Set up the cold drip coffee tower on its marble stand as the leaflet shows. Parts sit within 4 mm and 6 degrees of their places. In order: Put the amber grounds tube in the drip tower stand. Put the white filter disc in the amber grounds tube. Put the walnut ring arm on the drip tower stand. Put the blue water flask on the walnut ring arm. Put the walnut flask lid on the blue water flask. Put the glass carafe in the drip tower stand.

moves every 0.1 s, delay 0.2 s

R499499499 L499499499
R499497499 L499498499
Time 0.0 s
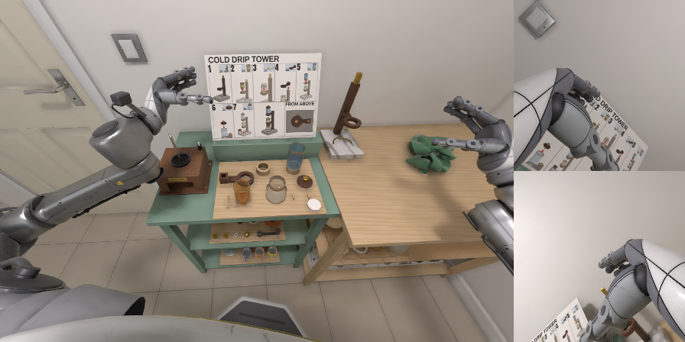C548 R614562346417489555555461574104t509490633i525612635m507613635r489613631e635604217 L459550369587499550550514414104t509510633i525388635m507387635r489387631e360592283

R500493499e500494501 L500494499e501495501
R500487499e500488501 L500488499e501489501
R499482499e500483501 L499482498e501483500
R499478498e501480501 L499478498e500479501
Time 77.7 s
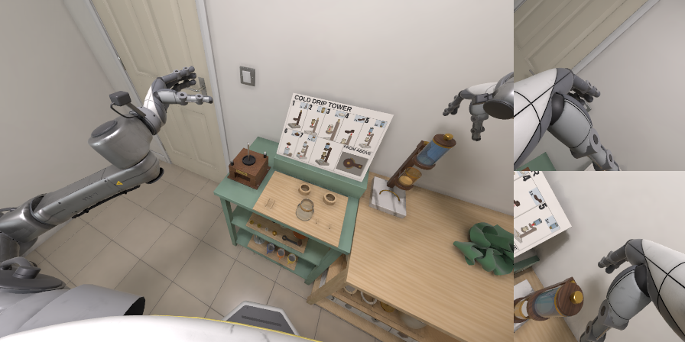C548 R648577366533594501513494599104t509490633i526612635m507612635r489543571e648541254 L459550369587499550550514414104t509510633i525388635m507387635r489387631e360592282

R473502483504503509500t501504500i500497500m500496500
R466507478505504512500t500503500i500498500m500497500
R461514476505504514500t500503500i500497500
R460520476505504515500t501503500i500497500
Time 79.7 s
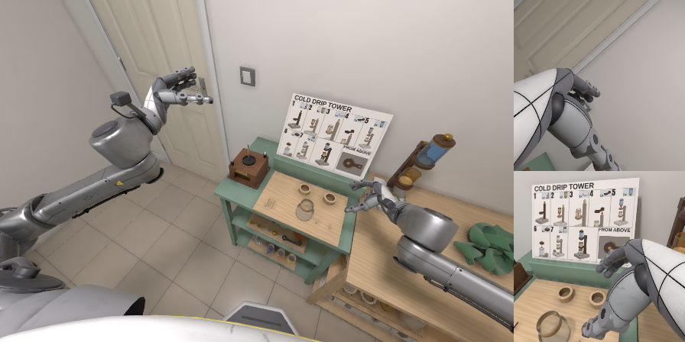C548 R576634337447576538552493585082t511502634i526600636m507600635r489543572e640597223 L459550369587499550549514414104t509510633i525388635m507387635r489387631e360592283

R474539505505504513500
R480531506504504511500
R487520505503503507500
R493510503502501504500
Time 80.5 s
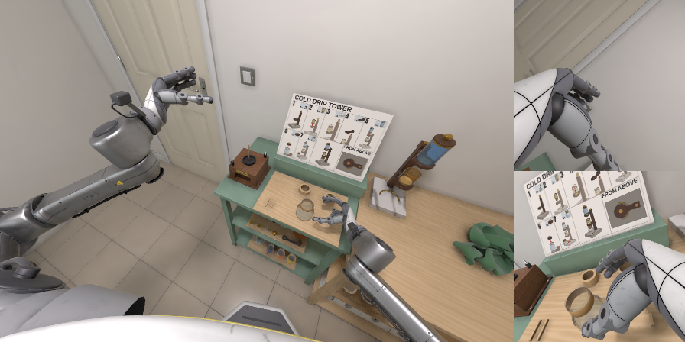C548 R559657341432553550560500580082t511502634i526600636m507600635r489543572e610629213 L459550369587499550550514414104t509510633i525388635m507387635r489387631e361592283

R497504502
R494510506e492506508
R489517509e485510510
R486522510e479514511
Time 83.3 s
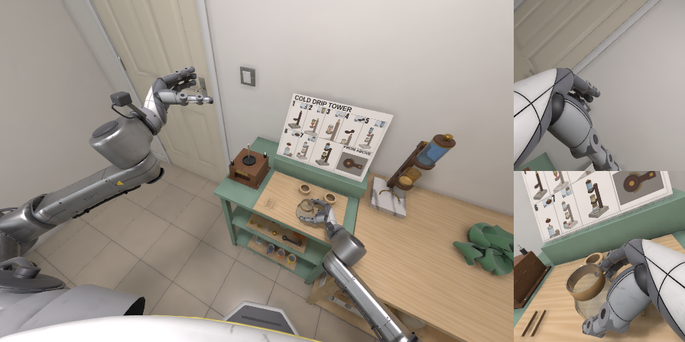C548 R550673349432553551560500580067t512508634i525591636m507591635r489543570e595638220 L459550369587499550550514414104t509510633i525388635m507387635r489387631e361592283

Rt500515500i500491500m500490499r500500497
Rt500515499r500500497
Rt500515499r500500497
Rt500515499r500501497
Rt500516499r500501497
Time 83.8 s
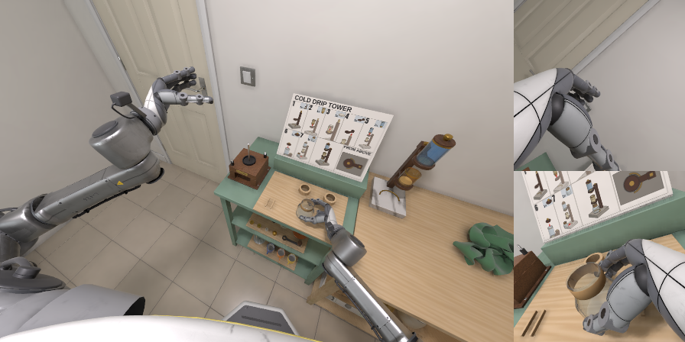C548 R550673349432553551560500580065t512508634i526589636m507590635r489544565e595638220 L459550369587499550550514414104t509510633i525388635m507387635r489387631e361592282

R500497499t500516499r500501497
R500492499t500516499
R505486498500503500500t500516499r500501498
R514480496500507500500t500516499
R526477494500510500500t500516499r500502499
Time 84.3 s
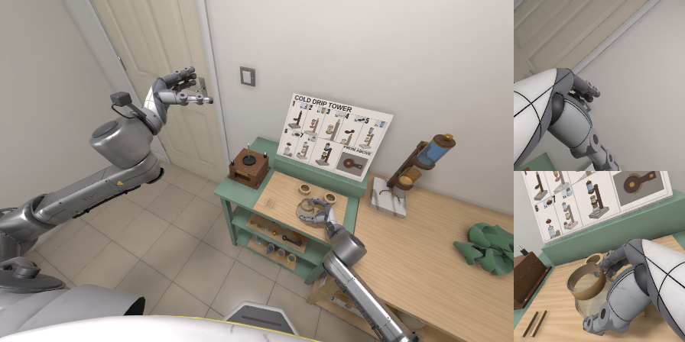C548 R550671349432553551560500580065t512508634i526589636m507590636r489545562e596638219 L459550369587499550550514414104t509510633i525388635m507387635r489387631e361592282

R538478492500513500500t500516499e502498484
R546482491500516500500t500516499e500499483
R549485491501517500500t500516499e497500484
R550487492501516500500t500516499
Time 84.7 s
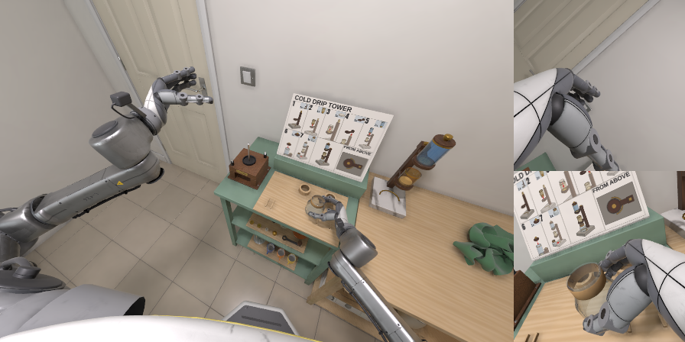C548 R563662347442554561573500569065t512508634i526589636m507590636r489547560e597637213 L459550369587499550550514414104t509510633i525388635m507387635r489387631e361592283

R550489493500516500500t500516499
R551491493500517500500t500516499
R551493494500517500500t500516499e493502496
R551495495500517500500t500516499e495502500
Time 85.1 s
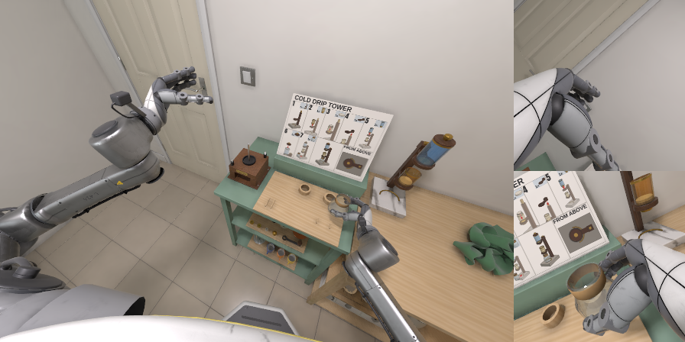C548 R585657344458553573587500549065t512508634i526589636m507590636r489547560e595637207 L459550369587499550550514414104t509510633i525388635m507387635r489387631e361592283

R552496496501517499500t500516499e494503504
R552499497500517499500t500516499e493505508
R552501499500517500500t499516499e493505513
R551505502500517500500t499516499e493506518
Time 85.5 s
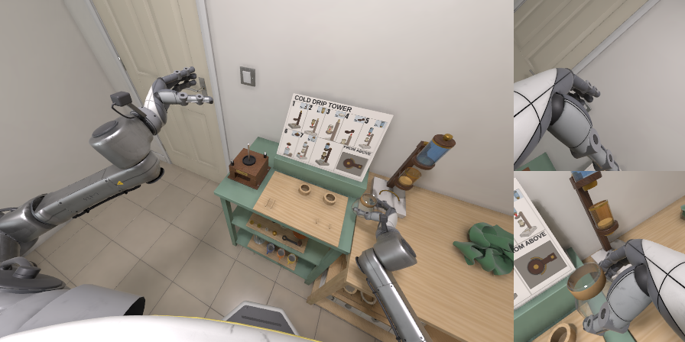C548 R608655342477553581596500527065t512508634i526589636m507590636r489547560e593638208 L459550369587499550550514414104t509510633i525388635m507387635r489387631e361592283

R550509505500517499500t499516499e491506524
R545514508500517499500t499516499e489507529
R537519512500516500500t499516499e487507533
R526520512500512500500t499516499
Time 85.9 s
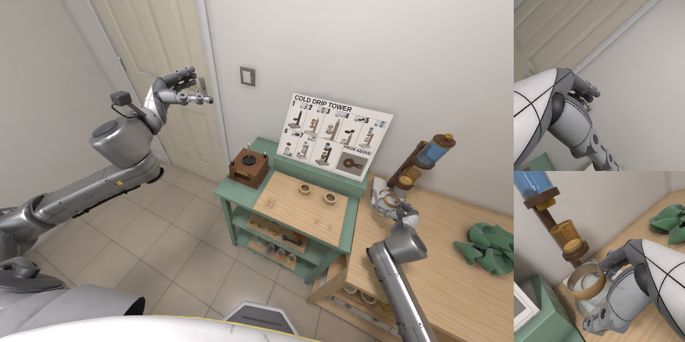C548 R631658344497554584600500503065t512508634i526589636m507590636r489547560e590640217 L459550369587499550550514414104t509510633i525388635m507387635r489387631e361592283

R514516510500508500500t499516499
R505509506500505500500t499516498i499493499
R501503502t499516498
Rt499516499
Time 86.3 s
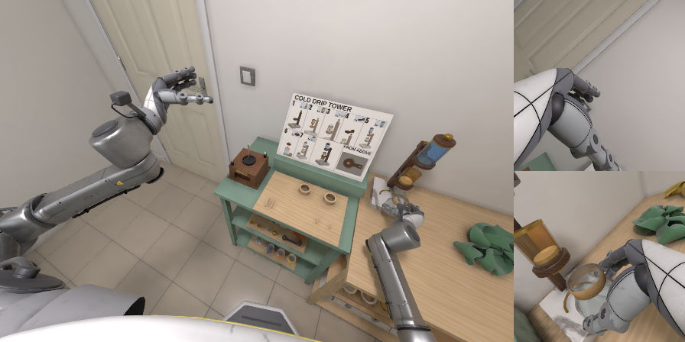C548 R641665349510554584599500488065t512508634i526589636m507590636r489547560e586641226 L459550369587499550550514414104t509510633i525388635m507387635r489387631e360592282

Rt499516499
Rt499516499
R502500503t499516499
R504501510498500499500t499516499
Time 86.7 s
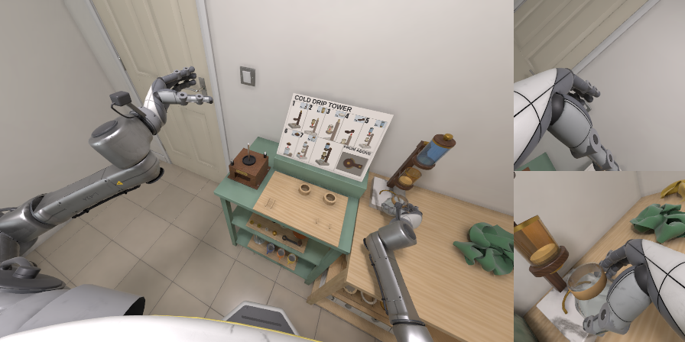C548 R641666349511554584599500487065t512508634i526589635m507590636r489547560e586642227 L459550369587499550550514414104t509510633i525388635m507387635r489387631e361592283

R507501517497500499500t499516499
R511501521t499516499
R512500522t499516499e510493526
R512499521t499516499
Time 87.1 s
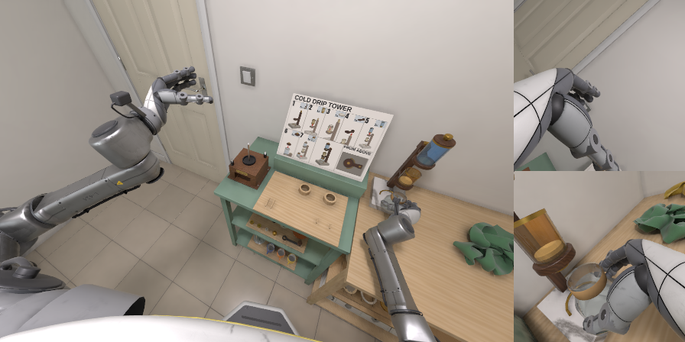C548 R643667355512556582599499487065t512508634i526589635m507590636r489547560e587641232 L459550369587499550550514414104t509510633i525388635m507387635r489387631e361592283

R511499518t499516499
R508499515t499516499
R505499509t499516499
R502500504t498516499
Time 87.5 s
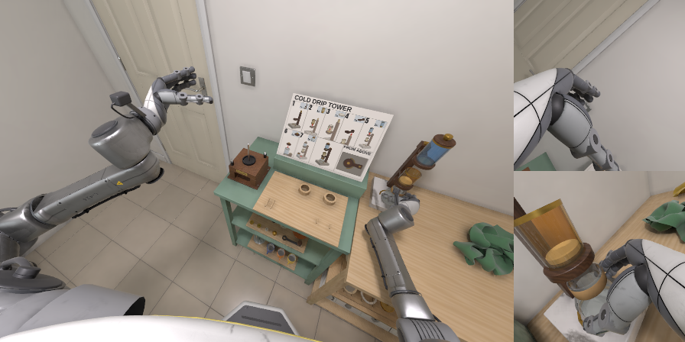C548 R649667364512556582599499487065t512508634i526589635m507590636r489547560e591638243 L459550369587499550550514414104t509510633i525388635m507387635r489387631e360592282

R501502501t498516499
Rt498516499
Rt498516499
Rt498516499
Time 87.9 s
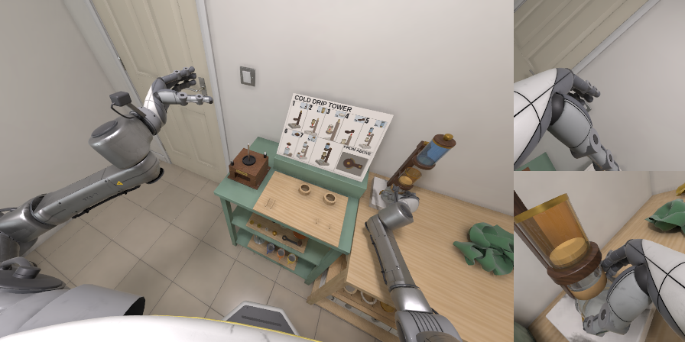C548 R649668366512556582599499487065t512508634i526589635m507590636r489547560e591637245 L459550369587499550550514414104t509510633i525388635m507387635r489387631e361592282

Rt498516499
Rt499508500i499497500m500496499
Rt500499500i500499500m500499500
Ri500501500m500501500
hold
Rt500499500i500501500m500501500
Ri500501500m500501500
Rt499495500i500506500m500505500
Rt499494500i500510500m500509500r500498505
Rt499496500r500497507
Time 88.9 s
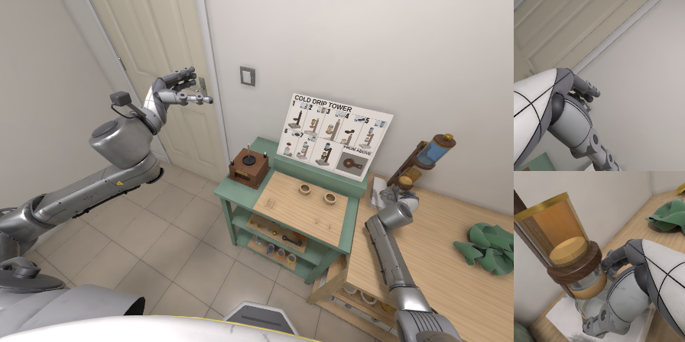C548 R649668366512556582599499487070t511505634i526591635m507592635r489547560e591637245 L459550369587499550550514414104t509510633i525388635m507387635r489387631e361592282

Rt500499500i500504500m500504500r500497507
Rt500501500r500499506
hold
R500499496
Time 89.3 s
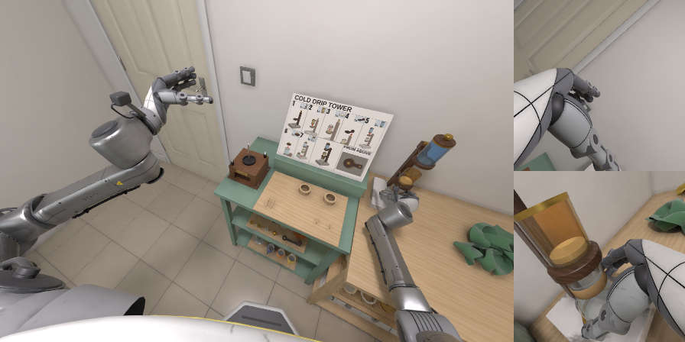C548 R649668366512556582599499487083t510501634i526600635m507600636r489543569e591637245 L459550369587499550550514414104t509510633i525388635m507387635r489387631e361592282

R499498492r500500501
R498497484
R497497473e501504474
R496494465e502505465
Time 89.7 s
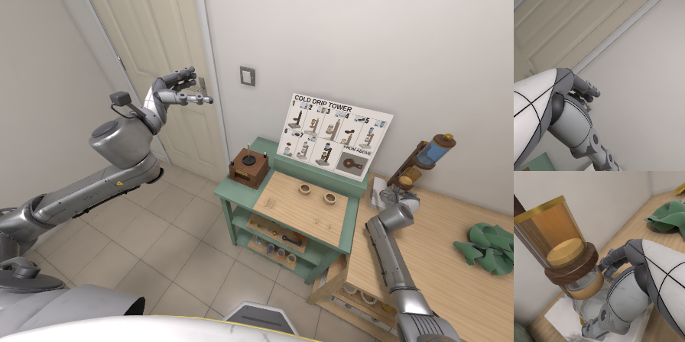C548 R649667364512556582599499487083t511502634i526600635m507600636r489544571e591638244 L459550369587499550550514414104t509510633i525388635m507387635r489387631e360592282

R495490459e500505460
R495482459e501502460
R495472464e504498464
R496467471e507497472
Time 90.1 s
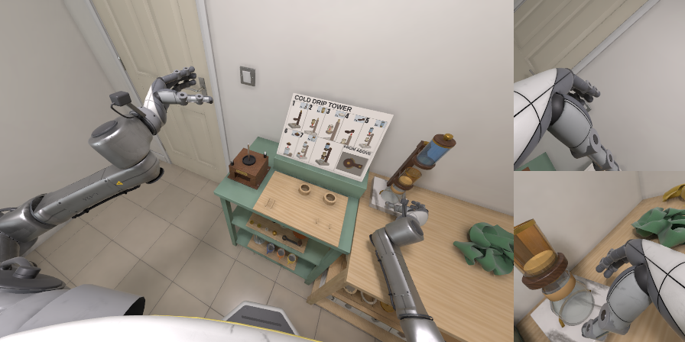C548 R647663346512556582599499487083t511502634i526600635m507600636r489544571e591640225 L459550369587499550550514414104t509510633i525388635m507387635r489387631e360592283

R497468479e508496481
R499473487
R500481492
R500489495
